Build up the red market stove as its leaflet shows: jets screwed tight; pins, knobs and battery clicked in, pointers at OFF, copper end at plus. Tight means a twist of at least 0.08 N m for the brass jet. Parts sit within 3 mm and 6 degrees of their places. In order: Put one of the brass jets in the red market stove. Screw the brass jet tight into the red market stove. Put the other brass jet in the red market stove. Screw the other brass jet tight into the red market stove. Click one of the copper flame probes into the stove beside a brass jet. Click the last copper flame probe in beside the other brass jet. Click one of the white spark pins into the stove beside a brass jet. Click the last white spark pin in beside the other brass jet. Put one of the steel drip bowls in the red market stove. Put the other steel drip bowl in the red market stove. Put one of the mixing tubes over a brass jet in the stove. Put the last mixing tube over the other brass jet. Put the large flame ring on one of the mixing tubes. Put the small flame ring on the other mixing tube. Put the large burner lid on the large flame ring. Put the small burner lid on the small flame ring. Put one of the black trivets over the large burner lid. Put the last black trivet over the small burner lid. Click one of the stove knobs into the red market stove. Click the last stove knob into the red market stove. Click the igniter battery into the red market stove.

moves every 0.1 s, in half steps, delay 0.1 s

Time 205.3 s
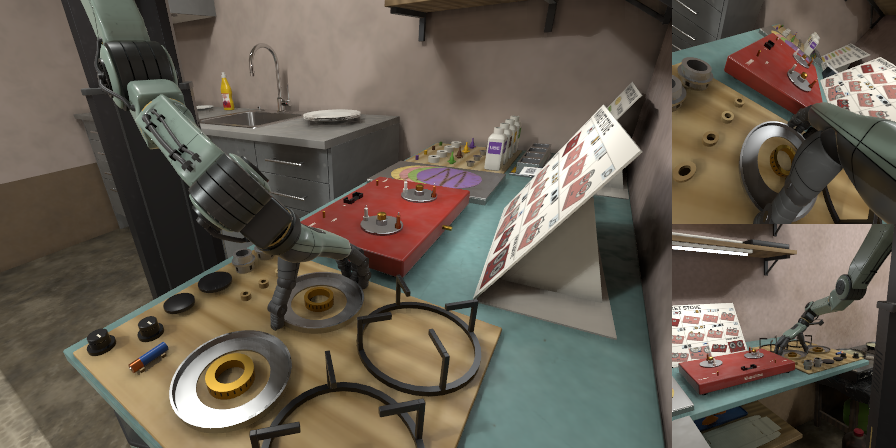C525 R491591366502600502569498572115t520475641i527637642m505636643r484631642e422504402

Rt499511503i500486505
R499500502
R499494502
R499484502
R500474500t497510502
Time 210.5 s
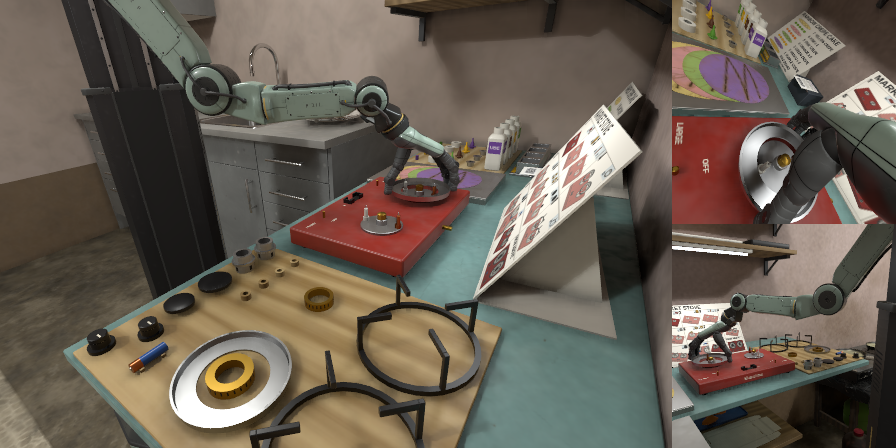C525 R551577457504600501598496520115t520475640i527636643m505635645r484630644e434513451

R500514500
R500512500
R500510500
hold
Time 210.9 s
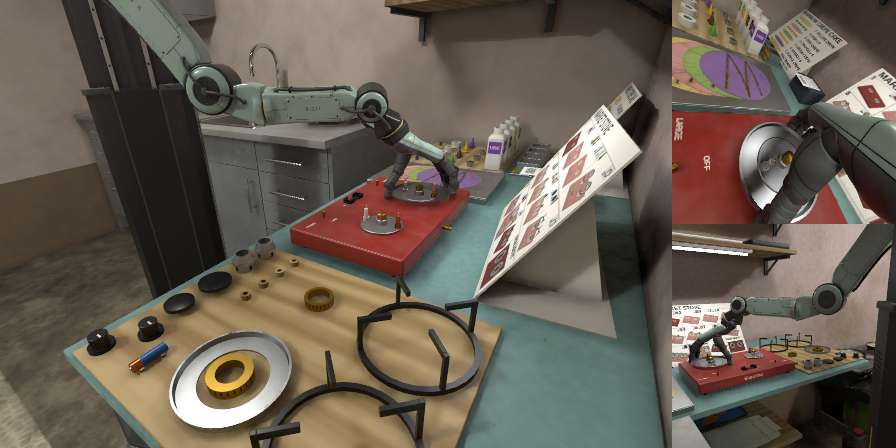C525 R551580457504600501598496520115t520475640i527635643m505635645r484629644e434513451

hold
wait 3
R498502499t500504502i500492503m500495501r501499500
Rt500499500i500499500m500500501r500499500
Ri500501500m500501500r500501500
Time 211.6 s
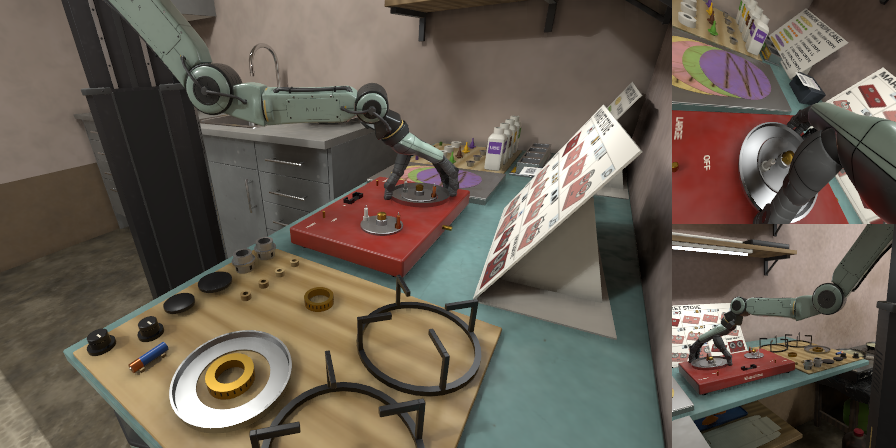C525 R551580457504600501598496520115t520474640i527636643m505635645r484629644e435513451

Rt499500499i500501499m500501499r500501499
Rt498499499i500501499m500501498r500502499
Rt500499499
Rt502495496i500505496m500505496r500505497
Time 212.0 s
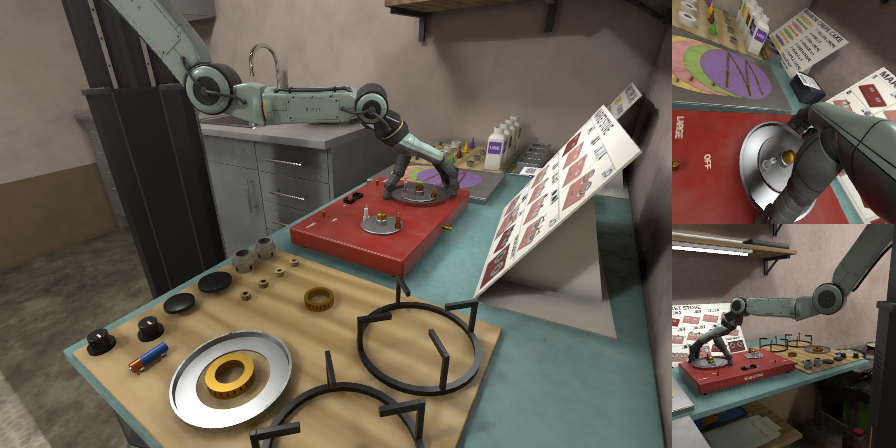C525 R550580457504600501598496520115t520472639i528638642m505637644r484631643e435513451

Rt499492495i500508493m500509493r500507494
Rt496491492i500508493m500509492r500510492
Rt498495497
Rt500501500m500502498r500509493
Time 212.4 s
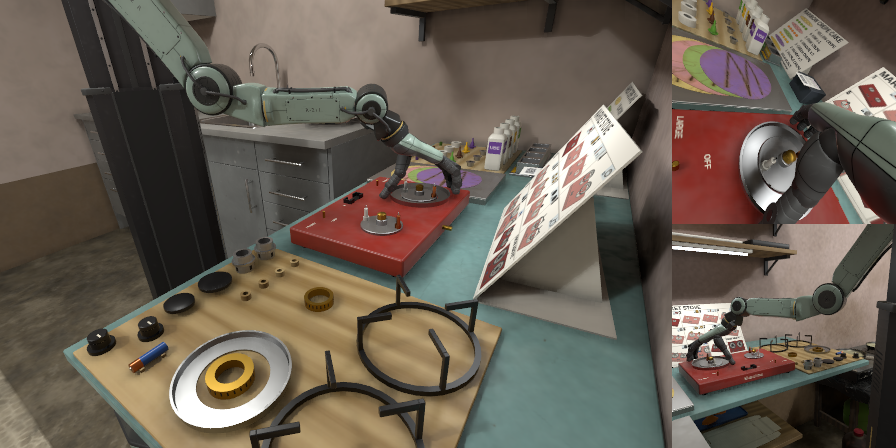C525 R551580457504600501598496520115t518463633i528645635m505646636r484640636e434513451

Rt501502502
Rt501502501r500505497
hold
hold
R500488500r500499501
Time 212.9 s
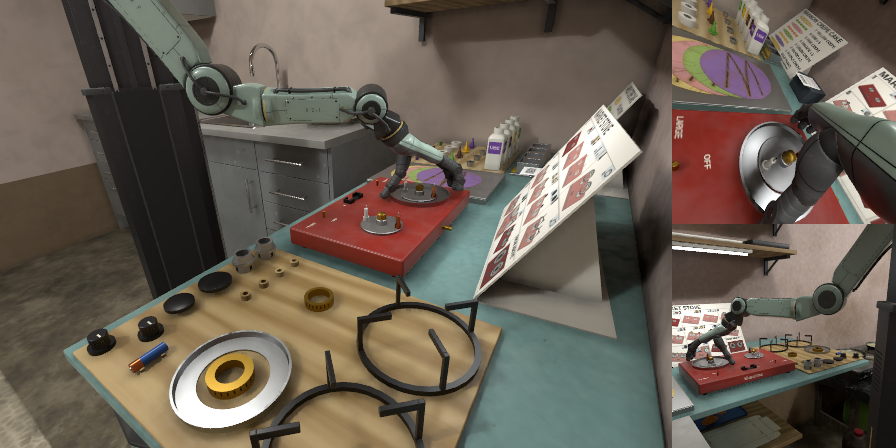C525 R551580457504600501598496520115t519465634i528647634m505647635r484648631e434513451

R499476497t500503502i500498501m500498500
R492462487t500500501i499500500m500499500
R480452472t500502502i500498501m500499501
R465458448t500506503i500496502m500498501
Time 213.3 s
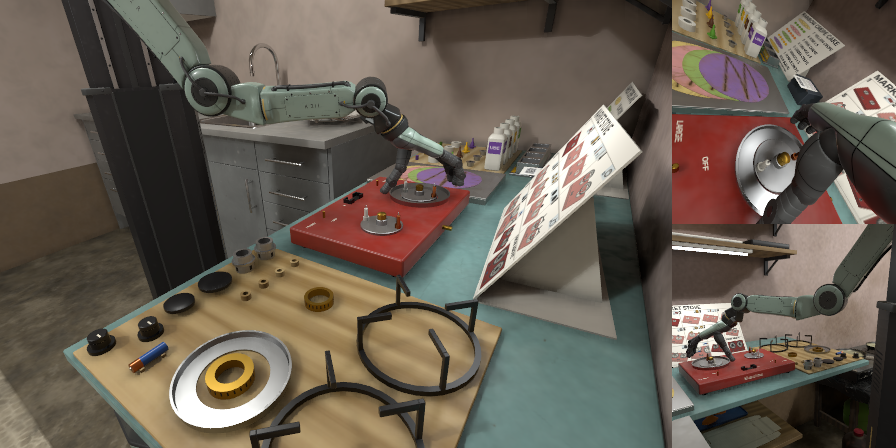C525 R550575456504600501598496520115t519467636i528646635m505646635r484647632e433514450

R453470427t500508504i500495502m500497501
R446478416499500502500t500498498i500501500m500501500
R443480413t500495497m500502500
R443484413t500494497
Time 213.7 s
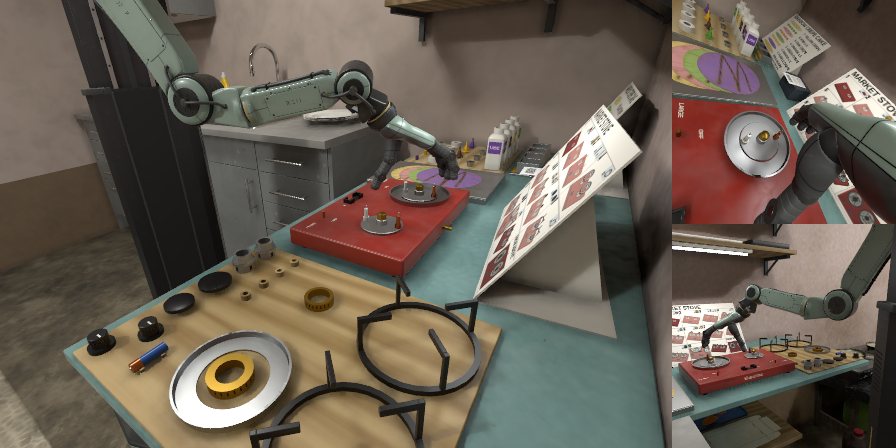C525 R540568442505600501598495520115t519472639i527642636m505644636r484647632e425518446

R443490413
R442498410
R442504410
R442508410
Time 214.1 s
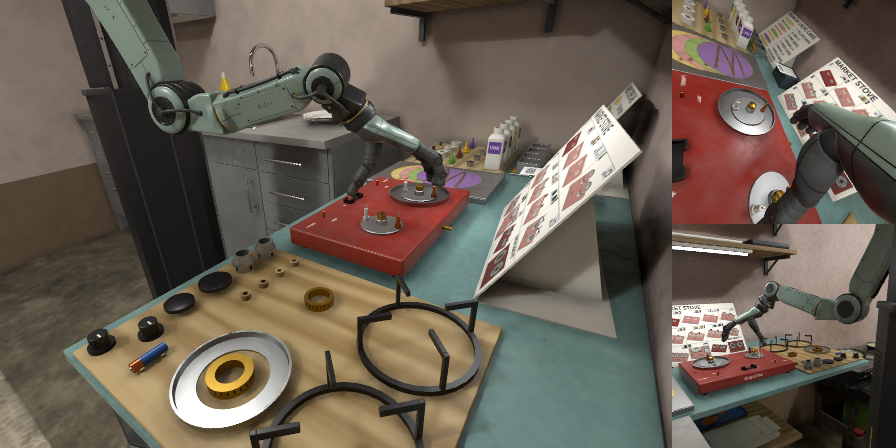C525 R528565423505600501598495520115t519466636i527645635m505646636r484647632e417521440

R442508410
R442508410
R443508413
R443508413
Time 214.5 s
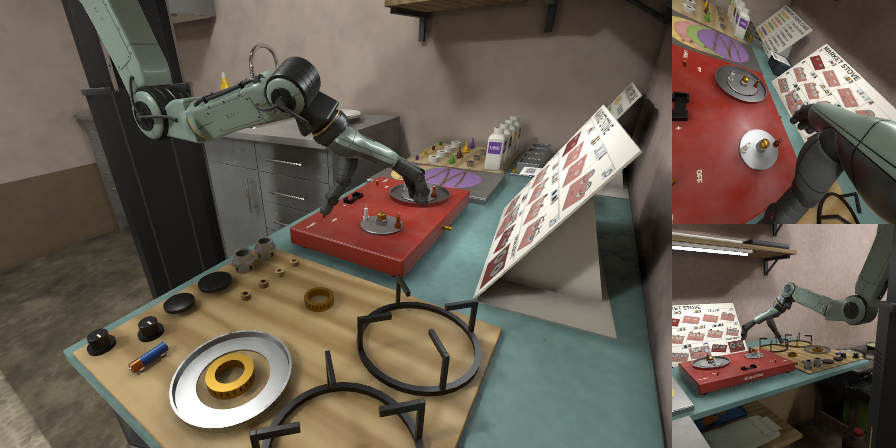C525 R515567403505600501598495520115t519466636i527645635m505646636r484647632e411523435

R444508411
R443508413
R443508413
R441508412
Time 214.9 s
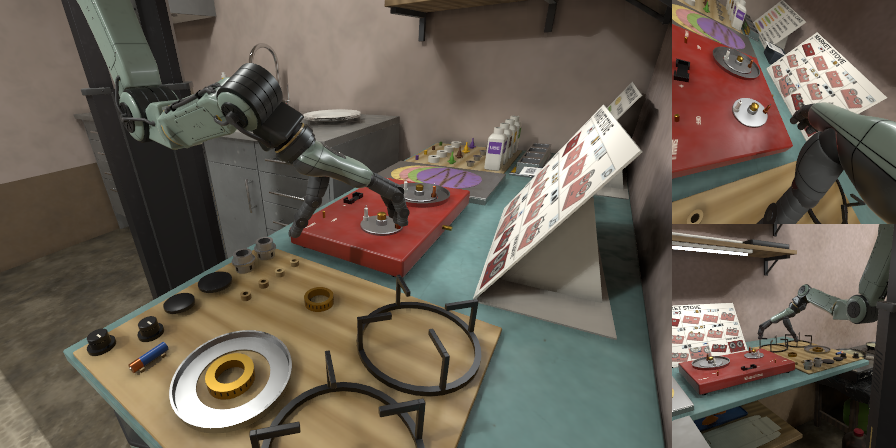C525 R502568384505600501598495520115t519466636i527645635m505646636r484647632e407522429

R442506410499500502500
R443508413
R443508413
R443510413
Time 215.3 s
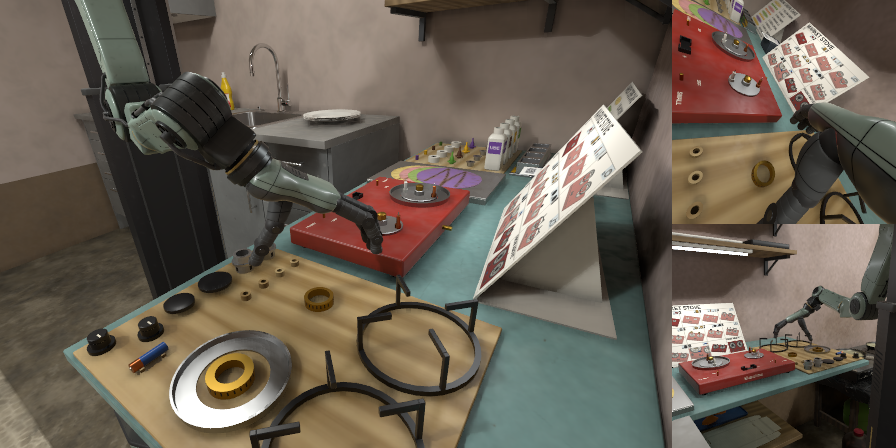C525 R489570364504600501598496520115t519466636i527645635m505646636r484647632e406520420

R443512413
R443516413
R445516414
R451516422499500502500
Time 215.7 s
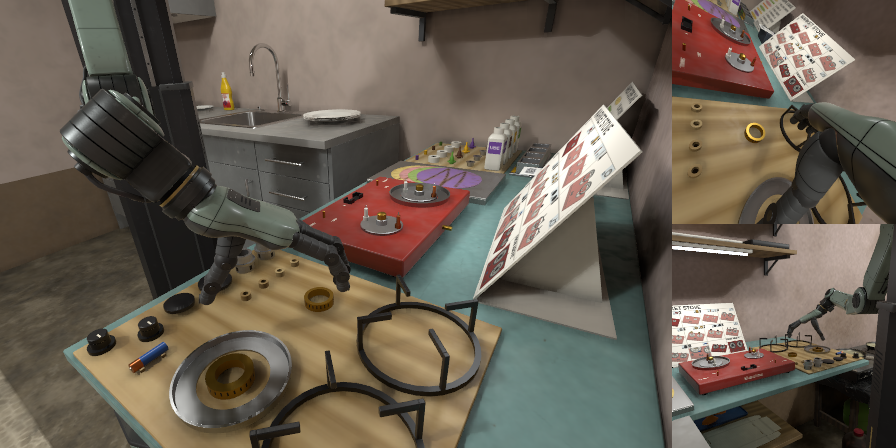C525 R477573345504600501598496521115t519466636i527645635m505646636r484647632e404515409

R457514435
R469510454
R482506473
R491502489
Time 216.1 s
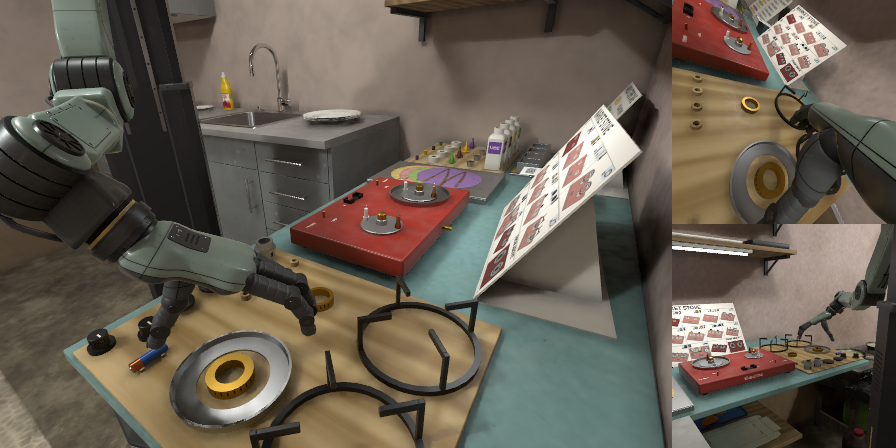C525 R468576332504600502598496521115t519466636i527645635m505646636r484647632e403509397

hold
hold
hold
hold
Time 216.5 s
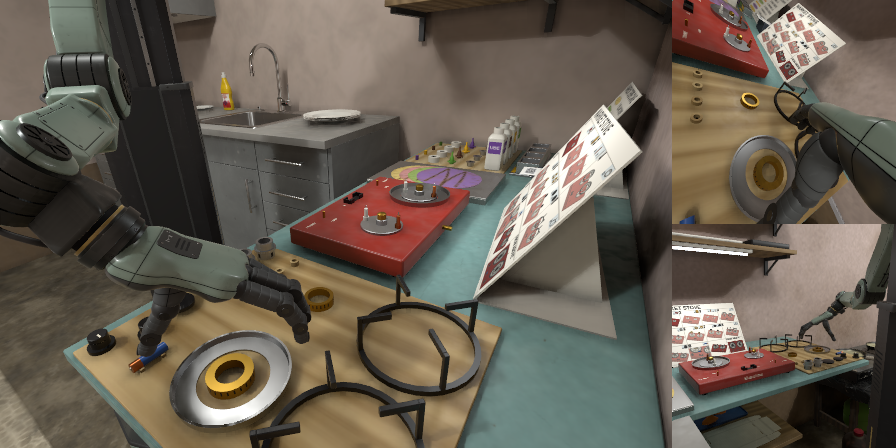C525 R466577329503600501598497521115t519466636i527645635m505646636r484647632e403508396

R500512500
R500526500
R501544498
R501554498
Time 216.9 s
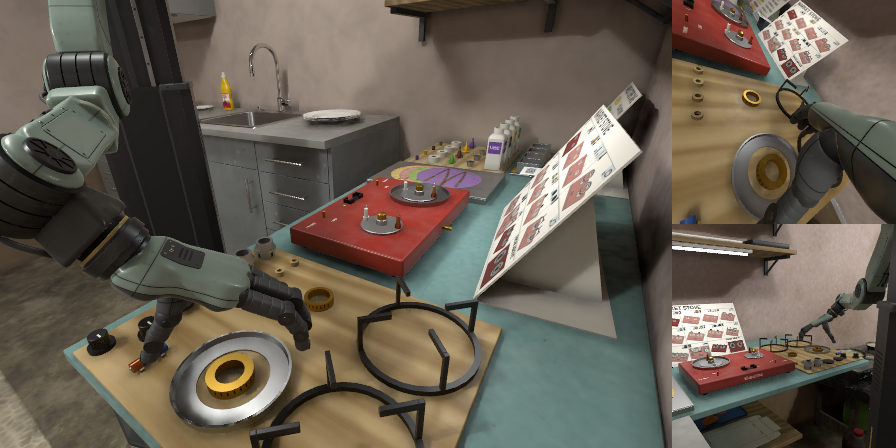C525 R466581329503600501598497521115t519466636i527645635m505646636r484647632e403508396

R501548498497502501500
R500532500
R499518502
R500510500
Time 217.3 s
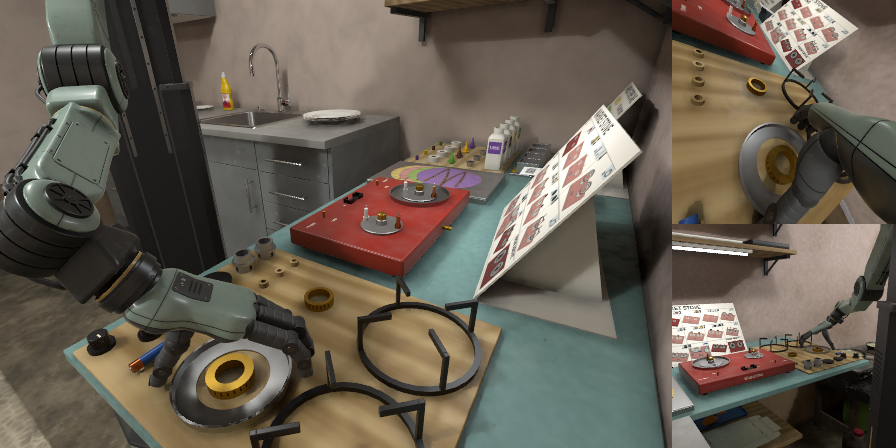C525 R466590329502600500598498520115t519466636i527645635m505646636r484647632e405505393

R500506500
hold
hold
Rt500502501i500499501m500498502r500498502
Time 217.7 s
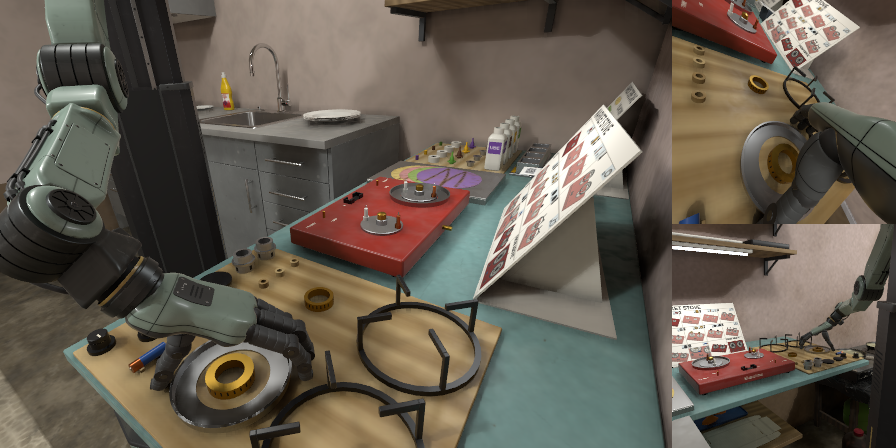C525 R466591329502600500598498520115t519466636i527645635m505646636r484647632e405505392

Rt500506503i500495504m500494504r500494504
Rt500509505i500492506m500491506r500491507
Rt500511507i500489508m500490508r500489508
Rt500504504i500489508m500489508r500489508
Rt500495497i500493505m500499500
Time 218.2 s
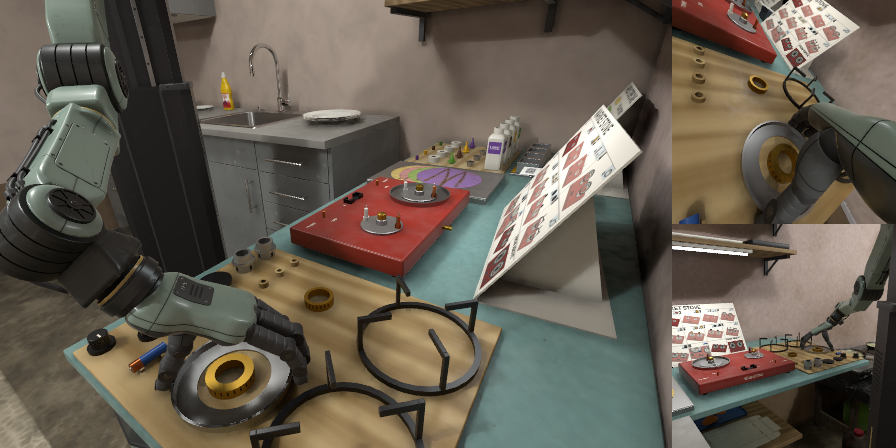C525 R466591329502600500598498520115t519472639i527638641m505639642r484638639e405505393

Rt500499498i500499499m500499498r500499500
Rt500508502i499498499m500499498
Rt500515506i499498499m500498500
Rt500512505i499496501m500497501
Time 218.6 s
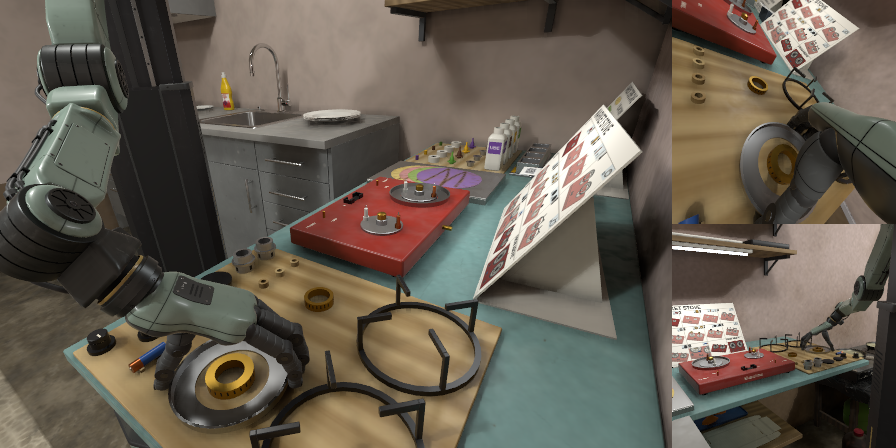C525 R466591329503600500598497520115t520471638i527635643m505637642r484633642e405505393

Rt500514504i500490504m500492503r500497502
Rm500491504r500495503
Rr500497501
R502502501t498512504i500489504r500496501
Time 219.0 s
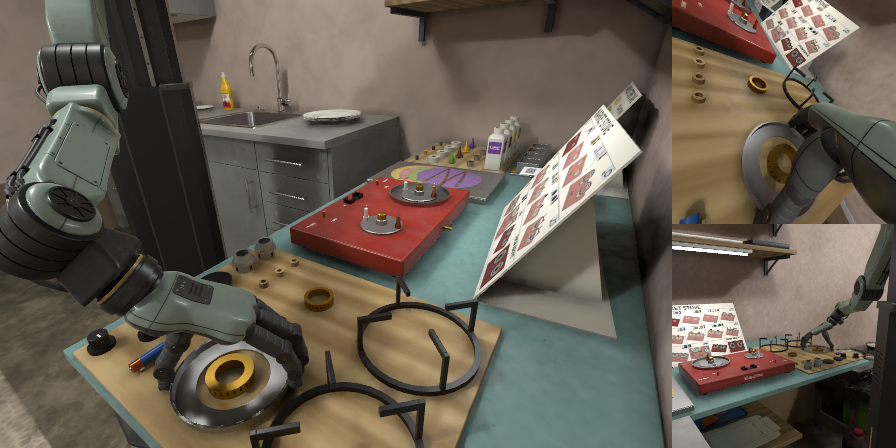C525 R466591329502600500598498520115t521475640i527636642m505637643r484633642e405505393

R502498501r500496501
R502490501
R500474500
R500460500
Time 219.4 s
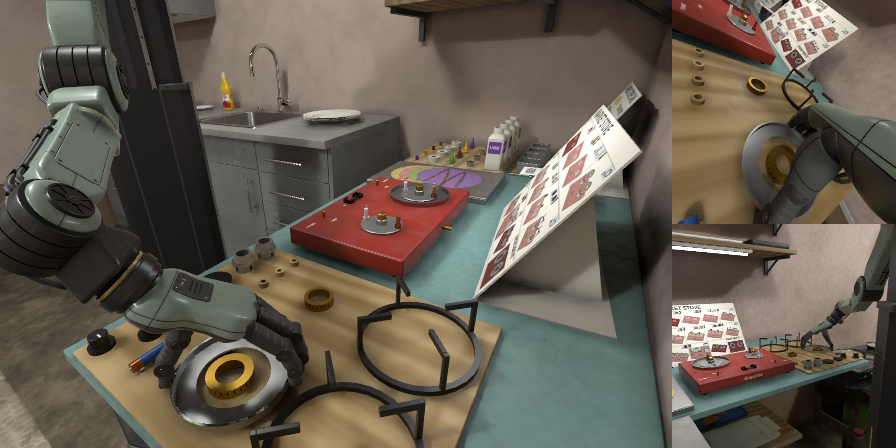C525 R466589329502600500598498520115t520475641i528636643m505637644r484632642e404505393

R500448500
R500444500
R500456500t497512504i499490504m501492502
R500474500
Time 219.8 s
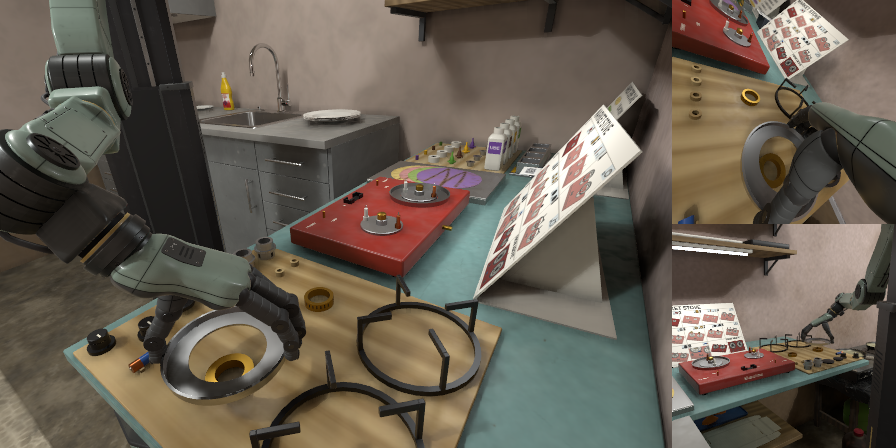C525 R466579329503600499598498520115t520475641i528636643m505637644r484632642e403508396

R500488500
hold
hold
hold
hold
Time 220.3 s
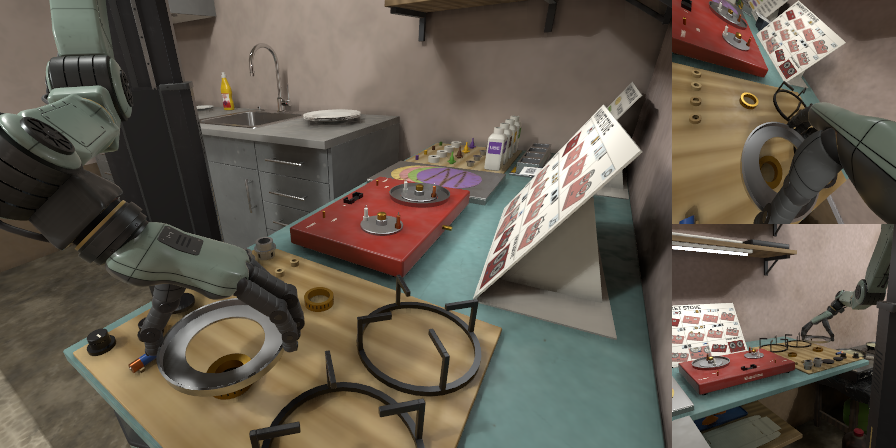C525 R466576329502600500598498520115t519475641i527635643m505637644r484632642e403509397

R500488500
R502478505
R511468518
R524466536
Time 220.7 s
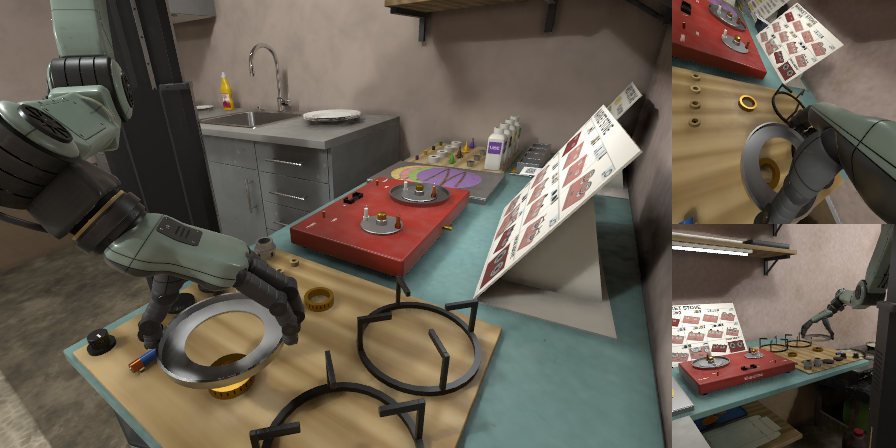C525 R466573330502600500598498520115t519475641i527635643m505637644r484632642e403509397

R538476557500502500500
R549488578
R556492589502502501500t498513504i500492503r501496501
R558492592503502499500
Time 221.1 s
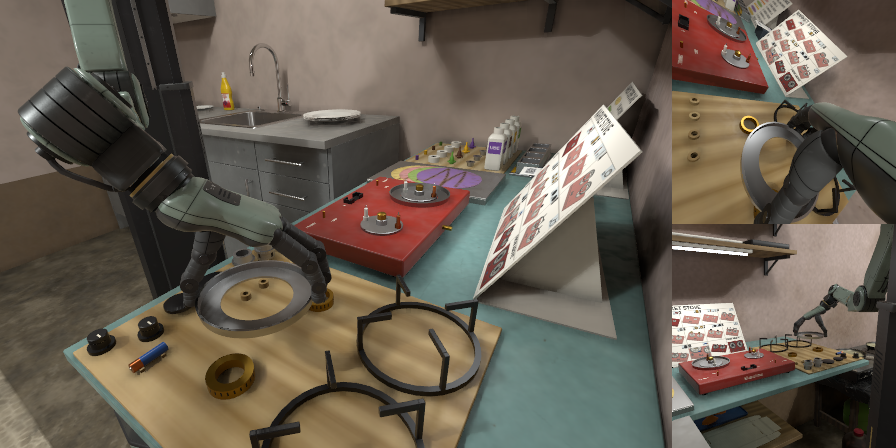C525 R476568344502600500598498519115t519475641i527635643m505637644r484632642e404515407

R558494592501502498500
R558494592501504498500
R558492592
R558492592500502500500
